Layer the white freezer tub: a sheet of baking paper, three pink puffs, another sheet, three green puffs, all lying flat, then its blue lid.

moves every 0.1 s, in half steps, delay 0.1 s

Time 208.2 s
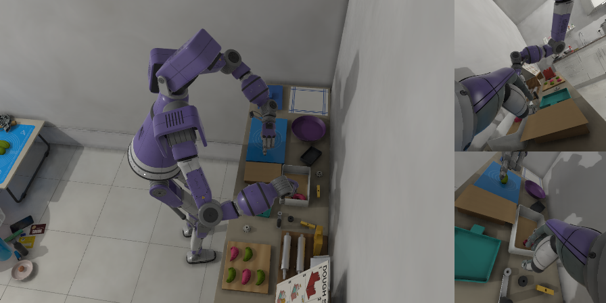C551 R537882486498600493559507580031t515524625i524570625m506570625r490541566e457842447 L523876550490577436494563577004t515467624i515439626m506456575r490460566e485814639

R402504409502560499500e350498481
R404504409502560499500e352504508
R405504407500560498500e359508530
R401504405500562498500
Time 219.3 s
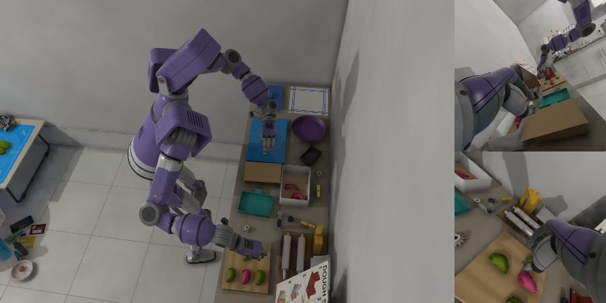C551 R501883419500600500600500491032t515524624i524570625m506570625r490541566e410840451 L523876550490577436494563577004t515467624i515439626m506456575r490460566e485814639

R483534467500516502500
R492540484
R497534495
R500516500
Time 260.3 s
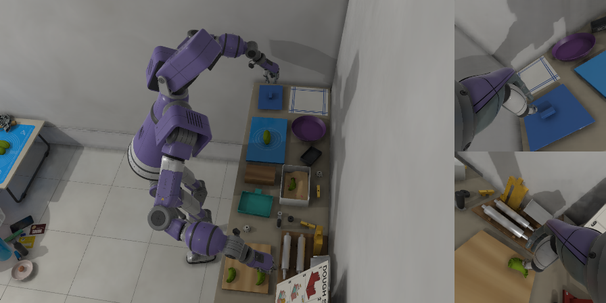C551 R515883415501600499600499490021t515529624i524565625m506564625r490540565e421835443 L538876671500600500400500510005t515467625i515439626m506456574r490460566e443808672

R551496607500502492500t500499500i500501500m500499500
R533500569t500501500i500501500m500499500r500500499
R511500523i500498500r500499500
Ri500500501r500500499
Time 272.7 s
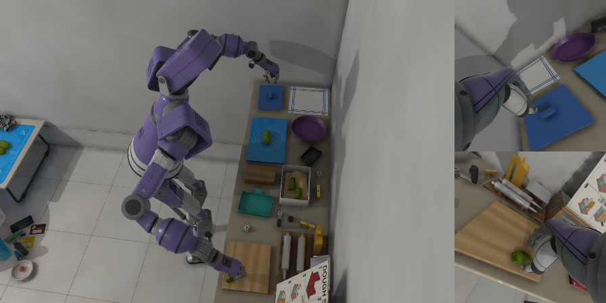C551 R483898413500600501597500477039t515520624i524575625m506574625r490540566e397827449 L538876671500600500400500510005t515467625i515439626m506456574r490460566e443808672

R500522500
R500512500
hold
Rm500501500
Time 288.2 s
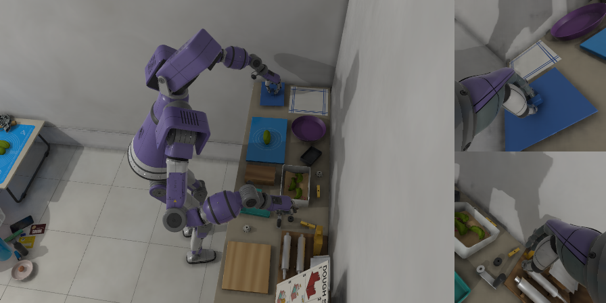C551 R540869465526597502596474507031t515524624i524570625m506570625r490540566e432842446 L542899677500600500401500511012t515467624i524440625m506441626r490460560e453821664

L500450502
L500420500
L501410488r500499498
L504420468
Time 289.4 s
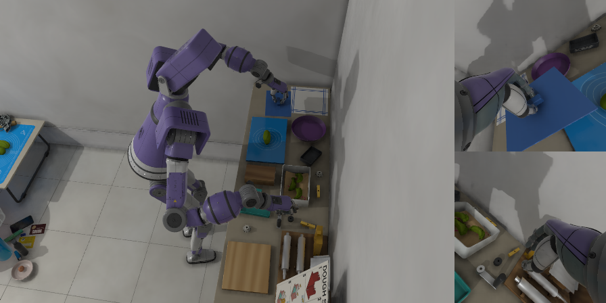C551 R540869465526597502596474507031t515524624i524570625m506570625r490540566e432842446 L546877628500600500401500512012t515467624i524440625m506441626r490458556e457813665

L513500367e556528456
L513500367500502500500e560528446
L513498369e561524441
L511500367e564524431
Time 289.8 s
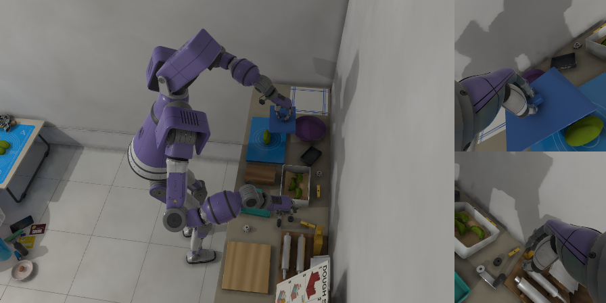C551 R540869465526597502596474507031t515524624i524570625m506570625r490540566e432842446 L549877599500600500401500513012t515467624i524440625m506441626r490458556e470819653

L513500369e562524422
L513498367e560520413
L511500369500502500500t500491498m499507497r500499500e555516408
L511500367e550512401
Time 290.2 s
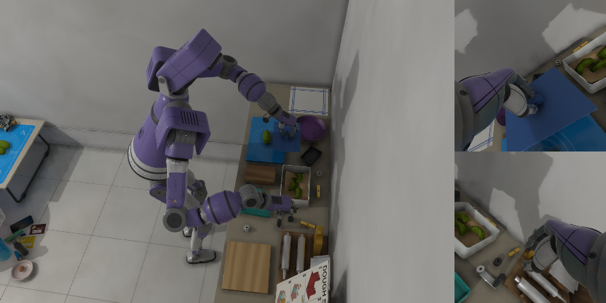C551 R540869465526597502596474507031t515524624i524570625m506570625r490540566e432843446 L552878570500600500401500514012t515468625i524440625m506441626r490457556e483824635

L513498369e543508395
L513498369500502498500e537506389
L513498369e528500383
L512500373e524486380
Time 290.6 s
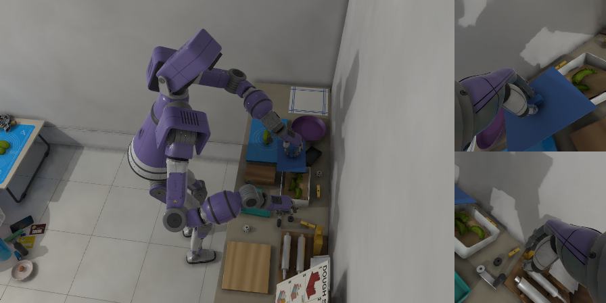C551 R540869465526597502596474507031t515524624i524570625m506570625r490540566e432842446 L555878541500600500401500514012t515468625i524441625m506442626r490457556e492825610

L511500385498502500500e518474391
L508506407e506482407
L507512438e496494431
L502524464e492506455
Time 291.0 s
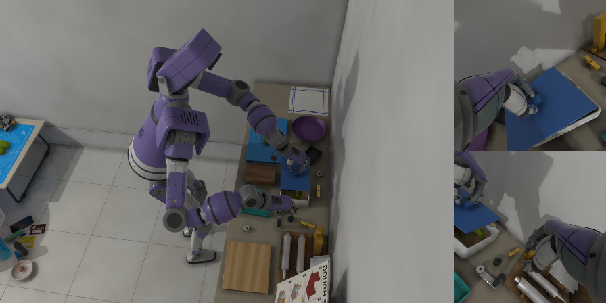C551 R540869465526597502596474507031t515524624i524570625m506570625r490540566e432842446 L557879520500600500401500515012t515468625i524441625m506442626r490457556e493821588

L503522488
hold
L500502500t499490497i500503499m500506497
hold
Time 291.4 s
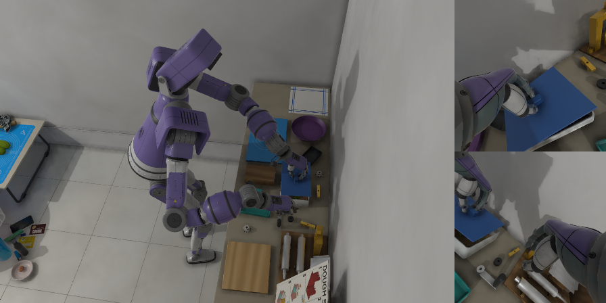C551 R540869465526597502596474507031t515524624i524570625m506570625r490540566e432842446 L557882518500600500401500515012t515468625i524441625m506442625r490457556e492822586

hold
L500512498501504504500
L502522499502508509500
L502522499503508507500
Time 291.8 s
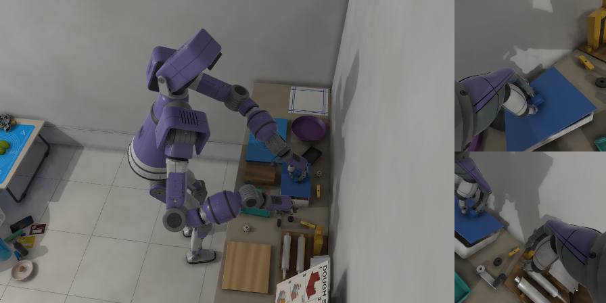C551 R540869465526597502596474507031t515524624i524570625m506570625r490540566e432842446 L557884518497600501402497518012t515468625i524441625m506442625r490457556e492822584

L500518498
L500518500
L500516500
L500516500
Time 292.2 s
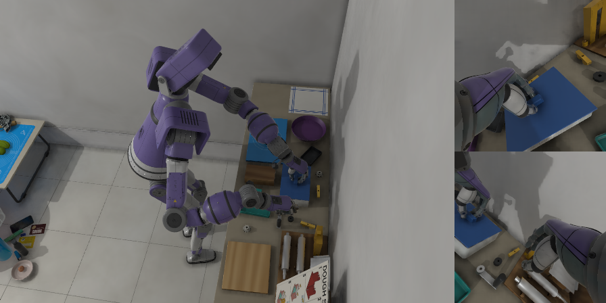C551 R540869465526597502596474507031t515524624i524570625m506570625r490540566e432842446 L557888518496600501402496520012t515468625i524441625m506442625r490457556e491824582

L500516500
L500510500
L500510502500500502500
hold
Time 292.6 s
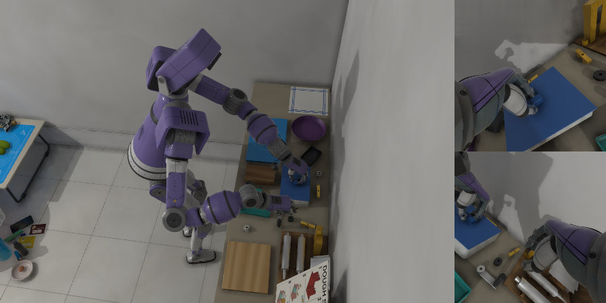C551 R539869465526597502596474507031t515524624i524570625m506570625r490540566e432842446 L557889518496600501402496520012t515468625i524441625m506442625r490457556e490824581

hold
Lt500495499i500501500m500502499
Lt500499500i500499500m500500501
Lt500501500m500499500
Lt500502500i500498500m500498500
Lt500502500i500497500m500497500
Lt500503500i500496500m500496500
Lt500508500i500489501m500489501r500502504
Lt500509500i500488501m500488501r500501505
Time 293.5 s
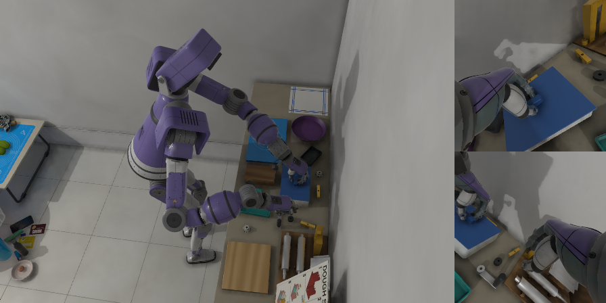C551 R539869465526597502596474507031t515524624i524570625m506570625r490540566e432842446 L557889518496600501402496520015t515470624i523440624m506440624r490457556e491824581

Lt500509500i500487502m501488501r500501505
Lt500504500i501488502m501491501r500501505
L501502502t500499500i501489502m501493502r500501505
L501488502t500497500
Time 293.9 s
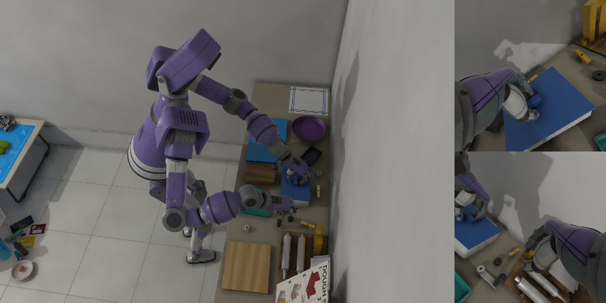C551 R539869465526597502596474507031t515524624i524570625m506570625r490540566e432842446 L557889518496600501402496520034t515479624i523431624m506428624r490459563e491824582

L501464502i501493501m500498501
L499438504t500498500i500503500m500504500
L493426513i500507500m500505500e521468540
L484426531i500507500m500505500
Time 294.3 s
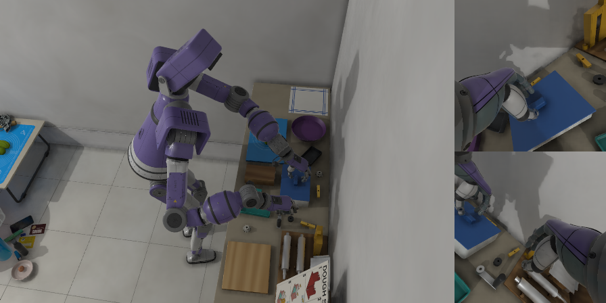C551 R540869465526597502596474507031t515524624i524570625m506570625r490540566e432842446 L557882518496600501402496520036t515476624i524424626m507426626r490459566e492822584

L476432550r500501500
L469440562e512472587
L469450562e508472580
L477468546e501482556
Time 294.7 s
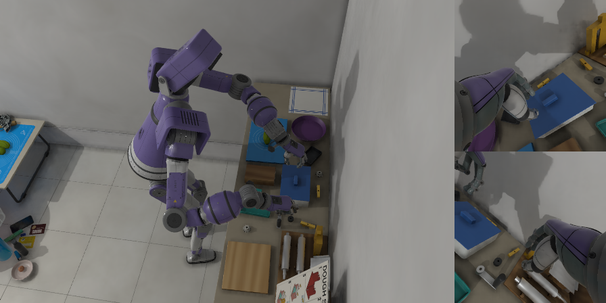C551 R540869465526597502596474507031t515524624i524570625m506570625r490540566e432843446 L552865529496600501402496520030t515476624i524430626m507431626r490460566e496814605

L486482523
hold
L500500502
hold
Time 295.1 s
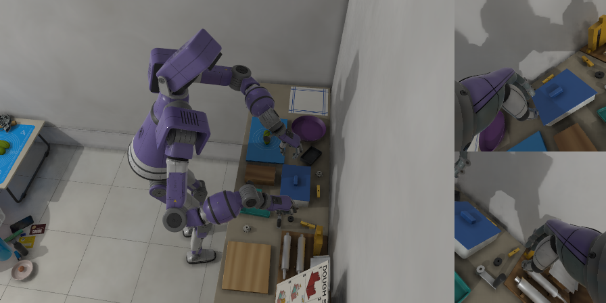C551 R540869465526597502596474507031t515524624i524570625m506570625r490540566e432842446 L549862534496600501402496520030t515476624i524431626m507431626r490460566e496813608

hold
hold
hold
hold
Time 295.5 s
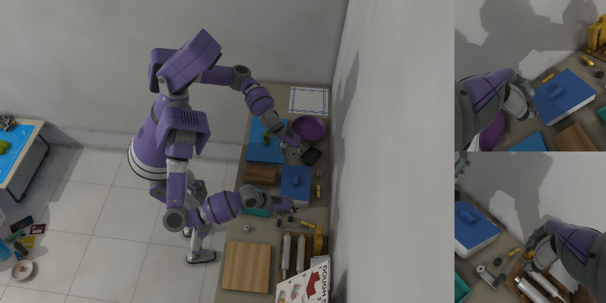C551 R540869465526597502596474507031t515524624i524570625m506570625r490540566e432843446 L549862534495600501402495520030t515476624i524431626m507431626r490460566e496813608

hold
hold
hold
hold
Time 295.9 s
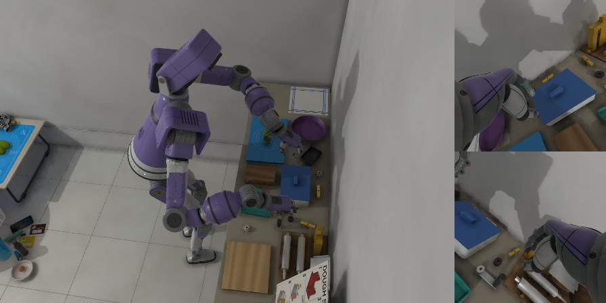C551 R540869465526597502596474507031t515524624i524570625m506570625r490540566e432843446 L549862534495600501402495520030t515476624i524431626m507431626r490460566e496813608

done
